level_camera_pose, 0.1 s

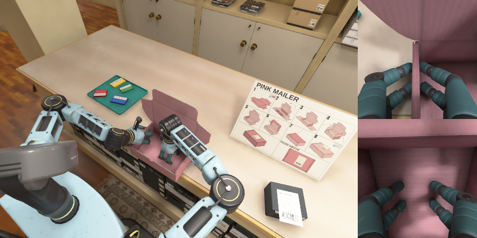R -20 783 460, 0 100 0, -56 0 -83, 40, tips 18 -29 131, 19 28 131, -19 28 131, -19 -27 131. L -139 756 567, 41 66 62, 82 3 -57, 4, tips 19 8 129, 19 -13 127, -19 -11 128, -19 12 128. Base. Camera 1701, 2 75 66, 100 -2 0
R495696365500600500444500417040t500500500i500500500m500500500r500500500 L465689392541566562582503443004t500500500i500500500m500500500r500500500 B500500500

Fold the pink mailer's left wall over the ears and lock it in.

R495698365500600500444500417038t500499500i500497501m500503500r500498501 L465693392542565563583500444000t499491496i500506498m500509496r500498498
